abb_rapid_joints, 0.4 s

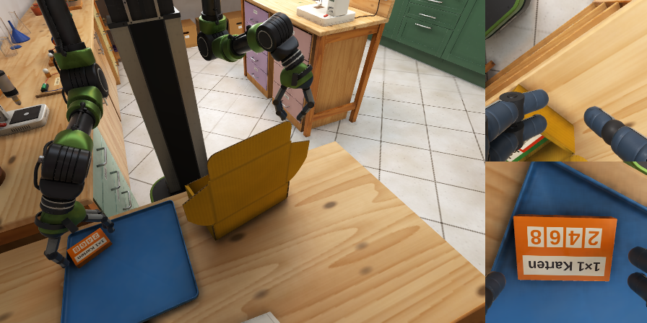R joints 6 5 89 -33 -71 -122, 524 -326 827, -2 1 -100, -51 86 1, 101, tips 0 -59 145, 12 59 147, -12 59 147. L joints 13 -13 128 -16 -77 -142, 428 312 958, 13 -11 -98, 65 76 0, 29, tips 0 23 145, 12 -23 147, -12 -23 147. Torso joints 698. Base. Camera 994 -71 1407, -68 26 -69, 39 92 -5
T_ROB_R: MoveAbsJ [6.3,4.8,88.7,-32.7,-70.9,-122.3], vmax, fine, tool0;
T_ROB_R: g_MoveTo 100.9;
T_ROB_R: Set_thumb [0.0,-59.3,145.3];
T_ROB_R: Set_index [11.5,58.6,146.9];
T_ROB_R: Set_middle [-11.5,58.7,146.7];
T_ROB_L: MoveAbsJ [13.1,-13.1,128.4,-16.2,-77.3,-141.8], vmax, fine, tool0;
T_ROB_L: g_MoveTo 29.3;
T_ROB_L: Set_thumb [0.0,23.5,145.2];
T_ROB_L: Set_index [11.5,-22.9,146.9];
T_ROB_L: Set_middle [-11.5,-22.9,146.6];
Set_torso [698.0];
Set_base [0.0,0.0,0.0];

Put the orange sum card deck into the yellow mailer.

T_ROB_R: MoveAbsJ [6.4,4.7,84.2,-33.0,-66.1,-121.2], vmax, fine, tool0;
T_ROB_R: g_MoveTo 101.3;
T_ROB_R: Set_thumb [0.0,-59.7,145.2];
T_ROB_R: Set_index [11.5,59.1,146.9];
T_ROB_R: Set_middle [-11.5,59.1,146.7];
T_ROB_L: g_MoveTo 29.6;
T_ROB_L: Set_thumb [0.0,23.7,145.2];
T_ROB_L: Set_index [11.5,-23.2,147.0];
T_ROB_L: Set_middle [-11.5,-22.5,146.7];
Set_base [0.1,-0.1,0.0];
